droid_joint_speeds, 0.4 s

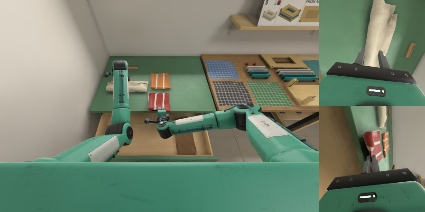R joints 54 20 -108 98 -18 -75 20, 573 0 819, 89 13 -44, 44 0 90, 5. L joints 38 -11 12 70 -25 -87 83, 754 253 874, 30 18 -94, 95 0 31, 40. Torso joints 725. Base. Head 0 55. Camera 128 0 1504, 57 0 -82, 0 -100 0

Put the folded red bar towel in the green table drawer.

[0.25, 0.10, 0.25, 0.28, 1.00, 0.07, -0.41, 0.96, 0.00, 0.00, 0.00, 0.00, 0.00, 0.00, 0.00, 0.64, 0.000, 0.000, 0.000, 0.000, 0.00, 0.00]
